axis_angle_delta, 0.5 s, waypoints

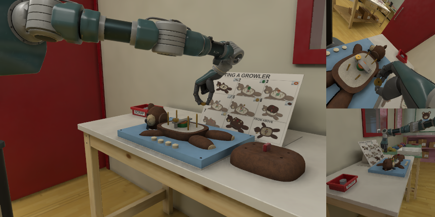R 566 -429 124, 0 0 -100, 5 100 0, 16, tips 15 32 124, 24 65 125, 6 61 125, -10 43 56, -22 41 51. Base. Camera -390 -808 308, 84 51 -20, 51 -86 -2

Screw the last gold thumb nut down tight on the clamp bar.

position: -2.4 4.4 -0.1; rotation: 0.00 0.01 1.00 62.5; gripper: 0.1; thumb: 0.2 1.9 -0.6; index: -0.2 -0.9 -0.3; middle: 0.0 -0.9 -0.4; ring: 0.0 0.0 0.0; little: 0.0 0.0 0.0
base: 0.0 0.0 0.0
